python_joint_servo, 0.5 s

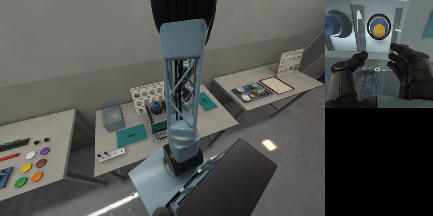R joints 14 15 -34 129 14 39 50, 395 -333 351, 1 0 -100, -31 -95 0, 57, tips 0 -43 177, 30 38 179, 0 38 178, -30 38 178. Torso joints 587. Base. Camera 0 156 993, 49 -39 -78, -62 -79 0
arm.servo_j([0.248, 0.262, -0.598, 2.256, 0.248, 0.673, 0.865])
arm.gripper.move(0.057)
arm.move_thumb(0.000, -0.043, 0.177)
arm.move_index(0.030, 0.038, 0.179)
arm.move_middle(0.000, 0.038, 0.178)
arm.move_ring(-0.030, 0.038, 0.178)
torso.move(0.587)
base.move(0.000, 0.000, 0.000)

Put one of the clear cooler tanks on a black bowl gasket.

arm.servo_j([0.303, 0.346, -0.545, 2.288, 0.344, 0.572, 0.787])
arm.gripper.move(0.087)
arm.move_thumb(0.000, -0.061, 0.174)
arm.move_index(0.030, 0.050, 0.178)
arm.move_middle(0.000, 0.049, 0.178)
arm.move_ring(-0.030, 0.048, 0.178)
